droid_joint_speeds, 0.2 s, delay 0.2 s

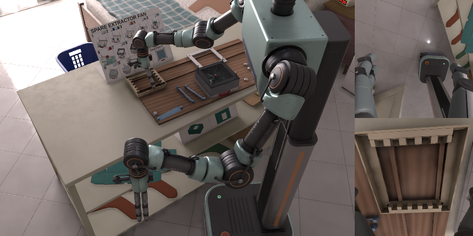R joints 29 27 48 24 -81 46, 526 -489 54, 0 0 -100, 44 -90 0, 126, tips 0 -100 127, 12 100 130, -12 100 130. L joints 21 14 94 14 -115 91, 512 317 193, 0 0 -100, 0 -100 0, 126, tips 0 75 145, 12 -74 147, -12 -74 147. Torso joints 853. Base. Camera 410 953 1214, -2 -70 -71, -100 5 -2

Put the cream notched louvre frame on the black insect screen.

[0.08, -0.06, -0.23, -0.10, 0.15, -0.03, 0.00, 0.000, 0.000, 0.000, 0.000, 0.000, 0.000, 0.000, 0.000, 0.000, 0.00, 0.00, 0.00, 0.00, 0.00, 0.00, 0.00, 0.000, 0.000, 0.000, 0.000, 0.000, 0.000, 0.000, 0.000, 0.000, 0.000, 0.000, 0.000, 0.00]
